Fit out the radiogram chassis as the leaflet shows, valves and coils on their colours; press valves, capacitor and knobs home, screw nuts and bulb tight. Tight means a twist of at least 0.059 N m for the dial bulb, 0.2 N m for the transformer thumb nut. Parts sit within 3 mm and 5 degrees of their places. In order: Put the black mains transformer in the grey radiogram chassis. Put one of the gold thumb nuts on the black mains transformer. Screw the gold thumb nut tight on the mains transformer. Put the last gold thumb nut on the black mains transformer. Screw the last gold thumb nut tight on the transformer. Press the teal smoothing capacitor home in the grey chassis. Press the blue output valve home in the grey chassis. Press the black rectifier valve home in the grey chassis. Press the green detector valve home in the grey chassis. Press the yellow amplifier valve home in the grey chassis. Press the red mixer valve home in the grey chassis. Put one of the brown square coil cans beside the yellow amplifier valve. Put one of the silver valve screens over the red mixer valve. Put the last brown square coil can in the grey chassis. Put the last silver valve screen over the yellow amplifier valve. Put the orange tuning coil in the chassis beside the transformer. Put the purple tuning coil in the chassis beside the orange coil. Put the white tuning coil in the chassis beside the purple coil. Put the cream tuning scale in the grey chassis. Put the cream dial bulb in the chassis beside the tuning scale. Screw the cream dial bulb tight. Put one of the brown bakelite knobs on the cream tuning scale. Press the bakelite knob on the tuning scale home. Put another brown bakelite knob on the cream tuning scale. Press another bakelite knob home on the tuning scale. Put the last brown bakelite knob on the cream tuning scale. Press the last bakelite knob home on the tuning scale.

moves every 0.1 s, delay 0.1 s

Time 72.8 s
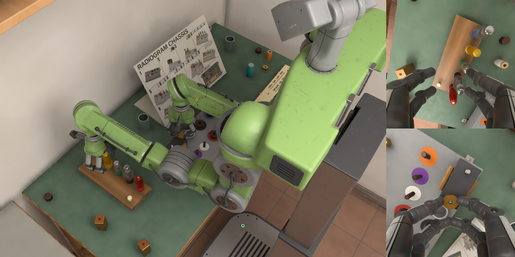C554 R491802467500600501402500518018t518483645i518517645m482504641r482495641e563765454 L424786425500600500530500595050t518533647i518467647m482467647r482533647e492738390

Rt501534480i498454469
R501498502500502500500i498454468
Ri498455468e504488500
Ri498456469
Ri498456469
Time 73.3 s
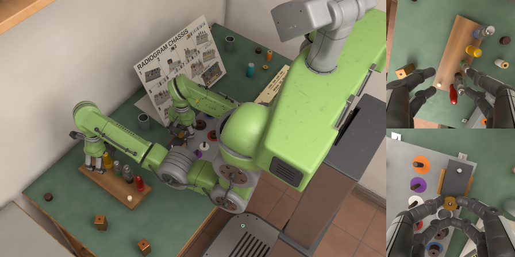C554 R491802466501600500406500535016t520484645i518516645m482504641r482495641e563766454 L424786424500600500530499595050t518533647i518467647m482467647r482533647e492738390

R503498503500502501500i498456469
R504498502500512501500i499456469
R506499502500520500500i499455469
R505499502500517500500t499532481i499455469
Ri499455468
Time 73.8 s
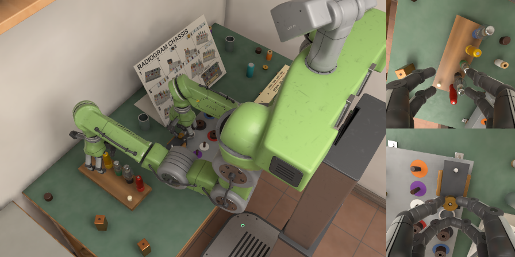C554 R492801465500600500414500551015t519485645i518516646m482504641r482495641e564766454 L424786424500600500530499595050t518533647i518467647m482467647r482533647e492738390

Ri499455468
Ri499456468
Ri499456468
R503499502i499456468
R502499500i499456468
Ri499456468
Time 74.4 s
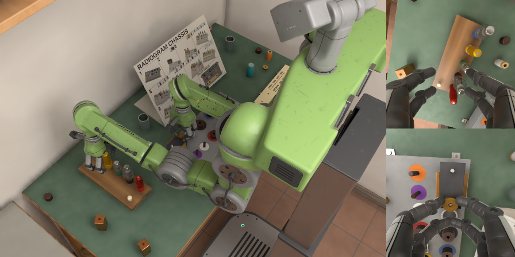C554 R492802465500600500416500554015t519485645i518516645m482504641r482495641e564766454 L424786424500600500530499595050t518533647i518467647m482467647r482533647e492738390

R502499501i499456468
hold
hold
R502500502t500517492i499475487m500482490r500518490
Rt500499500i500500501m500499500r500501500
